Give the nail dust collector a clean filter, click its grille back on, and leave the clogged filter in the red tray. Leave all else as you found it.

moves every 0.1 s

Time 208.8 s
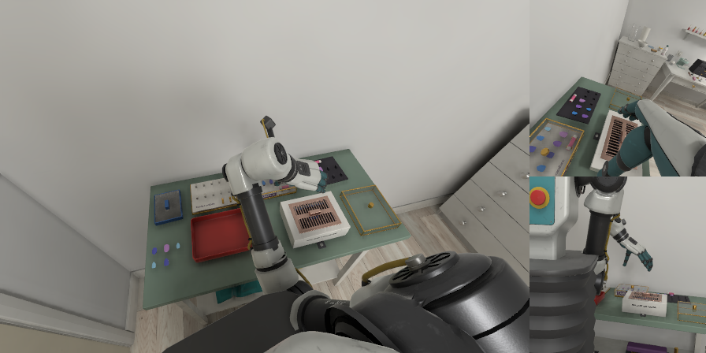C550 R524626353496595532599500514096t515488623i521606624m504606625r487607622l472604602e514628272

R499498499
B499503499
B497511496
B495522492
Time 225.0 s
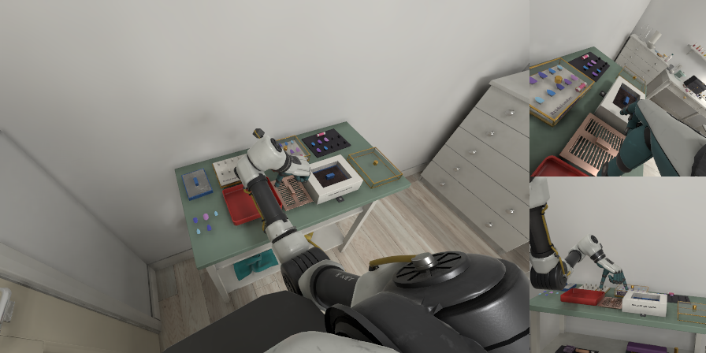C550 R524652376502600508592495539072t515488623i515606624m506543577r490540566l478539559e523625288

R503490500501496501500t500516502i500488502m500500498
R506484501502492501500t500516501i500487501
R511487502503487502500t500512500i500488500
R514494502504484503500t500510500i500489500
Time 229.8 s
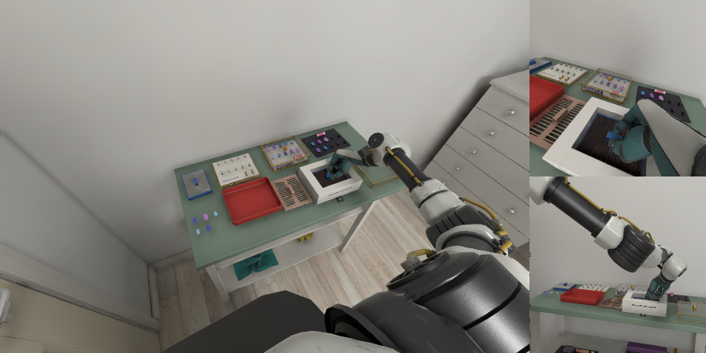C550 R560659387456588482462500592000t515534624i516556627m506544569r490540562l479540556e591598296

R500496498
R500487498m500500497r500500497l500500498
R500475498
R500467498m500500497r500501498l500501498
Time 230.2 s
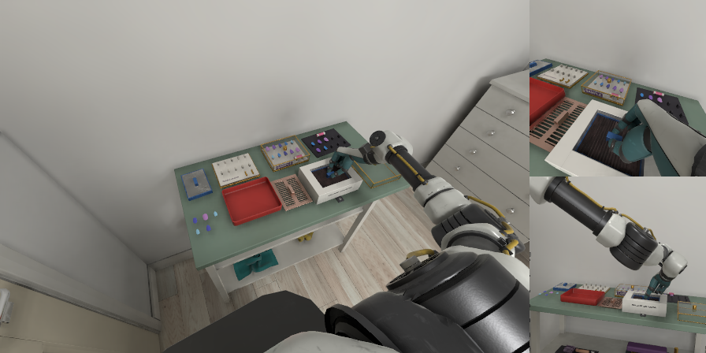C550 R560655387456588482462500592001t515534624i516556626m506544566r490540559l479540553e593595295

R497465497
R483471493m500501498r500501499
R467479489
R454489485m500501498r499501499l500501499
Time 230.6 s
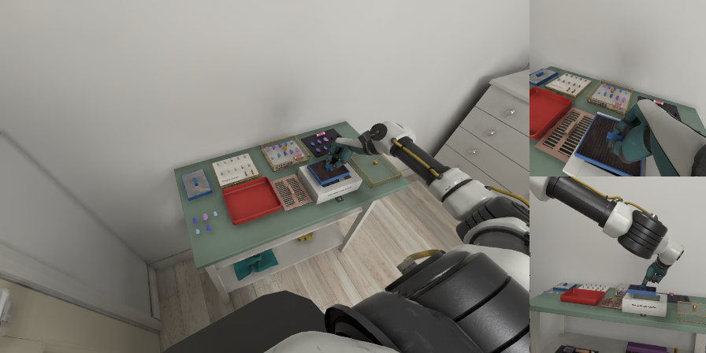C550 R555645386457588482461500592001t515534624i516555626m506544564r490541557l478541552e599588293

R449495484
R446498483
R446499483r500501499
R447498483
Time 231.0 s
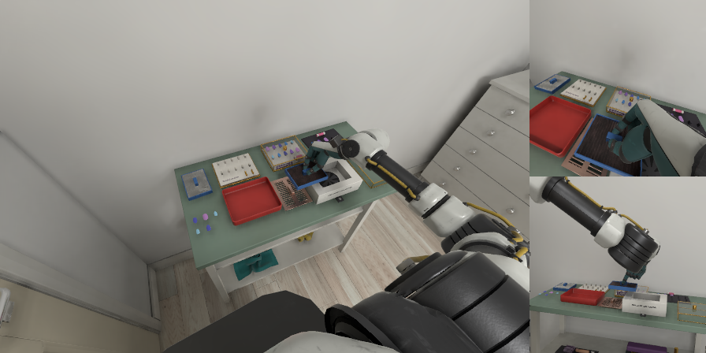C550 R533643379457588482462500592001t515534624i516555626m506545563r490542557l478542551e594599290

R446498483
R447498484
R447499483
R446499483
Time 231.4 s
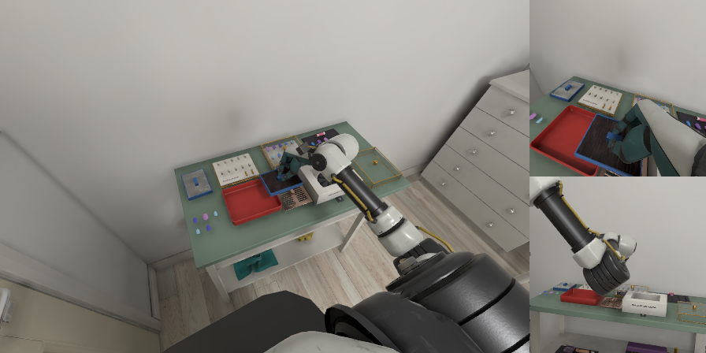C550 R511643372456588482462500592001t515534624i516555626m506545562r490542556l478542551e576616287

R448500484
R453507485
R461516487500501500500
R476522492
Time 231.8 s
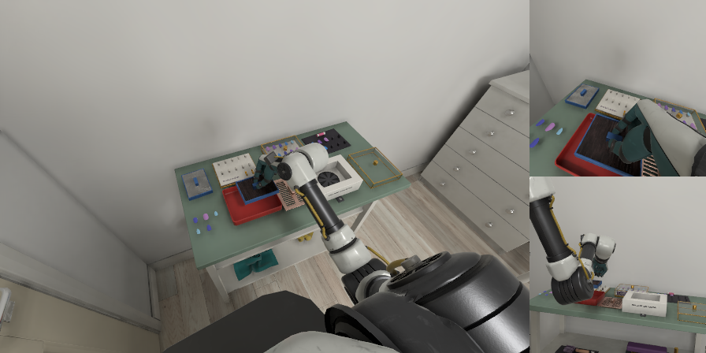C550 R493647366456588482462500593001t515534624i516555626m506545562r490542556l478542551e552628281

R489522496
R498513498
R500505498
R499499499
